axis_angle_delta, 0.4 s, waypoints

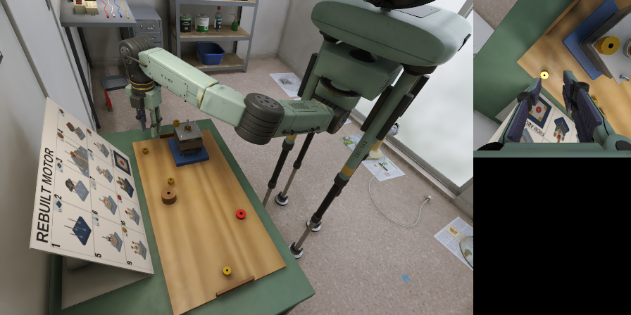R 661 -390 122, 0 1 -100, -44 90 1, 36. Base. Camera 975 207 646, -58 -42 -69, -68 72 14

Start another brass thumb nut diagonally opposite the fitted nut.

position: 2.1 -0.9 -4.1; rotation: 0.00 -0.01 1.00 43.2
base: 0.0 0.0 0.0
